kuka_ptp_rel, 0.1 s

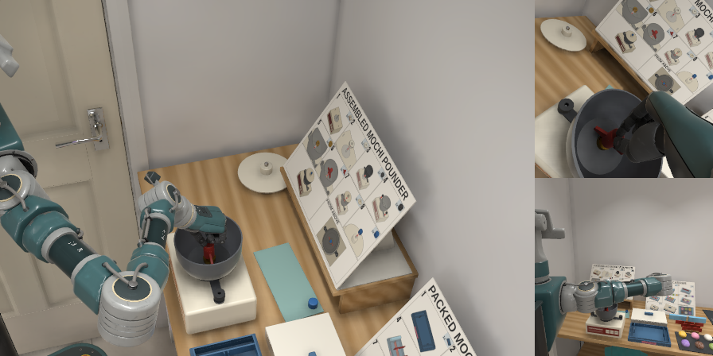R joints 105 80 -122 138 41 -63 76, 418 -235 185, 0 0 -100, 100 -6 0, 0, tips 15 37 124, 17 51 124, 6 43 74, -10 40 66, -21 39 60. Torso joints 799. Base. Camera -42 -1171 1449, 39 58 -71, 85 -53 3

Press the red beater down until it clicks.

PTP_REL {A1 1.12, A2 0.57, A3 1.11, A4 0.67, A5 2.05, A6 -1.15, A7 -1.18}
GRIP(0.5)
